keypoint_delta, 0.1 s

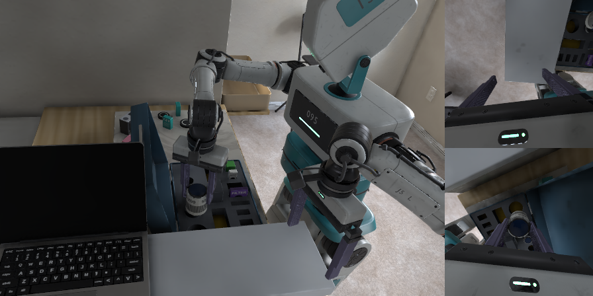R 3 706 710, 0 100 1, -95 0 31, 57. L 245 602 485, 0 100 0, -41 0 91, 128. Base. Camera 1749, 6 61 79, 100 -10 0

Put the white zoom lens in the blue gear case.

R507532481489501501508501496 L500500500500500500500500500 B500500500
